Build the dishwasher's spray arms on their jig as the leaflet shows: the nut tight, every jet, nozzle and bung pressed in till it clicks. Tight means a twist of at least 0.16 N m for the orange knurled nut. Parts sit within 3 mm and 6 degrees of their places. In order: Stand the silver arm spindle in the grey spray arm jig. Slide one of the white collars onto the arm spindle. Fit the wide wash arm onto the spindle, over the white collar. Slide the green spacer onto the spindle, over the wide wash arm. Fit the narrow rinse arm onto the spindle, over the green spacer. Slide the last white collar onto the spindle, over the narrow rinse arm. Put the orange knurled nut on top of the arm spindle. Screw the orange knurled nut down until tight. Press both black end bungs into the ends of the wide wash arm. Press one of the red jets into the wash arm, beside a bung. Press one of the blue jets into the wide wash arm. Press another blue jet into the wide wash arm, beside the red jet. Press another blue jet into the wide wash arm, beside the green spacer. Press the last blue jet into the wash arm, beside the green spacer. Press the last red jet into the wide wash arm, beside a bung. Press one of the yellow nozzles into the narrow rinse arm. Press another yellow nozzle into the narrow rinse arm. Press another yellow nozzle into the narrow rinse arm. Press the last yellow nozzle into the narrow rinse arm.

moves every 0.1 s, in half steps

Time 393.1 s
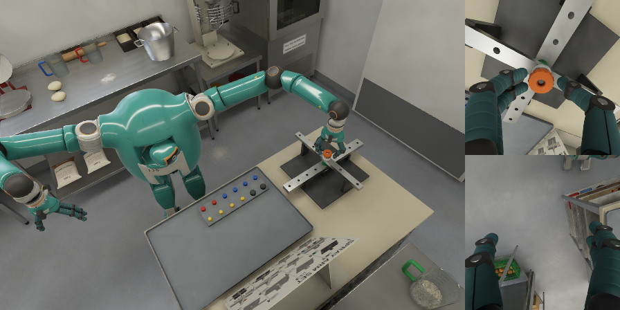C550 R323718364500600500595500530126t500425646i512574647m488574647e264669410 L574737445498600501591502459042t500530646i512471647m488471646e523677497

L499500503501384502500
L499500503500384500500
L501500502500384500500
L499500503498384501500
L498502501498384501500
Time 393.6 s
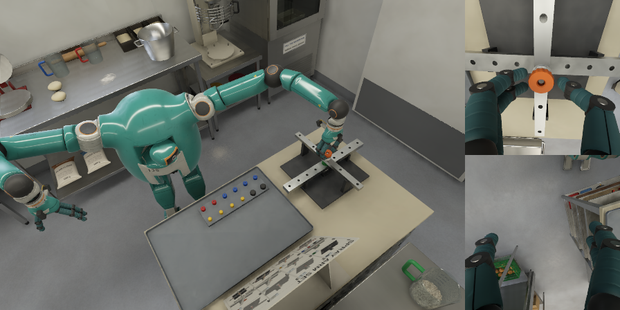C550 R323718364500600500595500530126t500425646i512574647m488574647e264669410 L574737446499600498578502563042t500530646i512471647m488471646e522675498

L498500501501384502500
L500500500501384502500
L500500500498384501500
L498500501498386501500
L497500499500398500500
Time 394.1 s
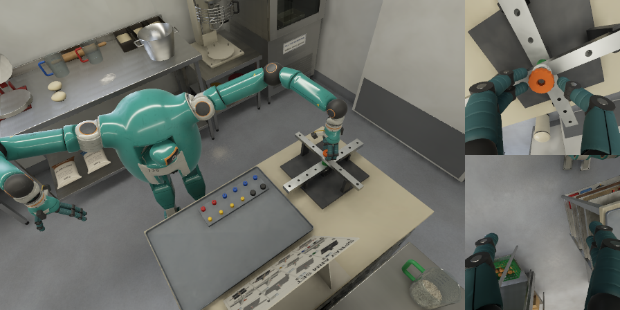C550 R323718364500600500595500530126t500425646i512574647m488574647e264669410 L574737446500600498482502598042t500530646i512471647m488471646e521674499

L499500498500418500500
L500498500498452501500
hold
L500500500500498500500
hold
hold
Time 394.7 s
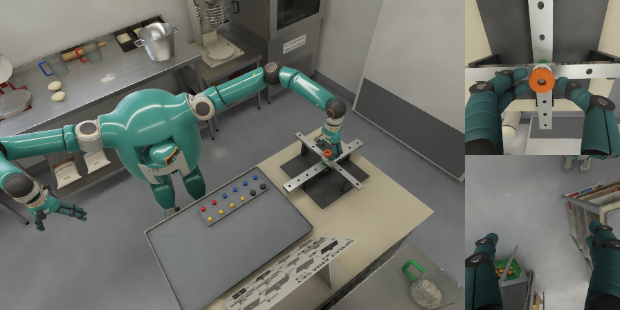C550 R323718364500600500595500530126t500425646i512574647m488574647e264669410 L574737446501600498453502588042t500530646i512471647m488471646e521673500

Lt500496500i500505500m500504500
Lt500495500i500506500m500505500
Lt500495500
Lt500496500i500504500m500505500
Lt500497499i500502499m500502500
Lt500494498i500504498m500503499
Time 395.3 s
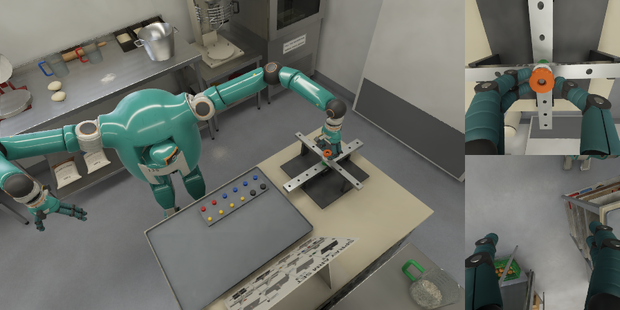C550 R323718364500600500595500530126t500425646i512574647m488574647e264669410 L574737446501600498453502588031t500525646i512477647m488477647e521673500

L500500500500506500500t500492497i500505498m500504498
L500500500500534500500t500491498i500506499m500506499
L500500500500566500500i500506499m500505499
L502500499500592500500t500492498
L502500499502608499500m500506498
